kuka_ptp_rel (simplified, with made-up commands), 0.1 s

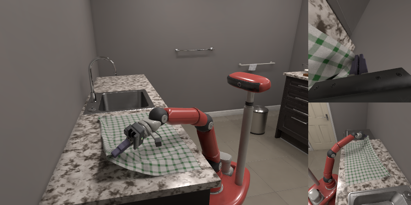R joints 3 18 -13 56 6 36 -122, 728 -141 1023, 92 -21 -34, 40 42 82, 2. Torso joints 182. Camera 1134 317 1415, -77 -54 -33, -57 82 -3

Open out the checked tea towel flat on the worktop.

PTP_REL {A1 0.16, A2 0.55, A3 0.59, A4 -0.28, A5 -2.10, A6 -0.64, A7 -5.11}
GRIP(0.3)
